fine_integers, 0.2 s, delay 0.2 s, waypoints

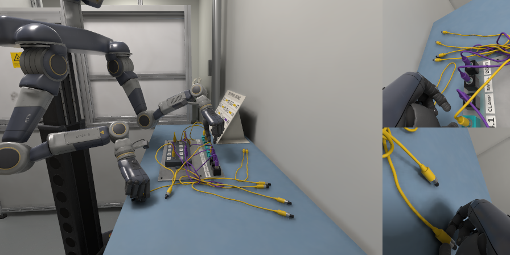R 381 -241 -3, -10 -23 -97, 92 -40 0, 1, tips 18 35 105, 19 59 106, 6 43 66, -10 40 60, -21 40 54. L 569 116 103, 2 -2 -100, -74 67 -3, 9, tips 15 -30 124, 15 -64 125, 7 -43 74, -10 -40 66, -21 -39 59. Base. Camera 715 -768 405, -25 93 -26, 97 26 -1
38131,-24094,-331,24923,16354,-3208,133,1800,3487,10515,1863,5901,10630,632,4338,6647,-973,4014,5955,-2119,3990,5379,56944,11569,10331,-12738,28536,-378,913,1494,-2969,12396,1504,-6424,12536,670,-4340,7431,-962,-4022,6568,-2135,-3880,5913,0,0,0

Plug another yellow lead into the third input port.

38179,-24091,949,24919,16373,-3256,0,1870,4028,10283,1921,5429,10462,631,4387,6399,-974,4129,5740,-2080,3995,5283,56976,11586,10295,-12739,28538,-382,887,1512,-2977,12397,1529,-6423,12594,665,-4347,7449,-964,-4022,6490,-2129,-3883,5880,-19,28,0
